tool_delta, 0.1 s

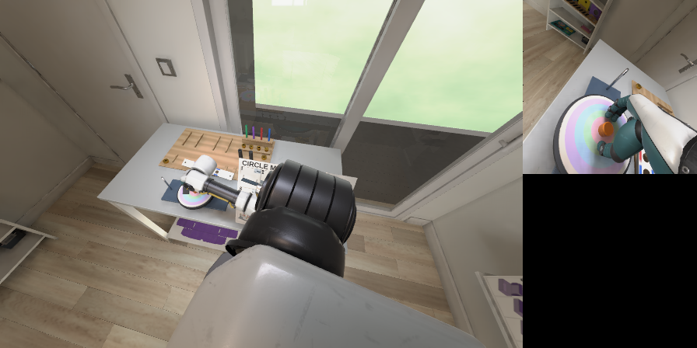R -311 694 431, 0 100 0, -92 0 39, 45, tips 15 17 124, 24 76 125, 6 77 125, -10 40 63, -22 39 56. Base. Head -67 53. Camera 1549, 0 80 60, 100 0 0

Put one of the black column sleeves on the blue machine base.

R499501490500500500499t500500500i500501500m500500501r500501501l501500502 B500500500 E500500
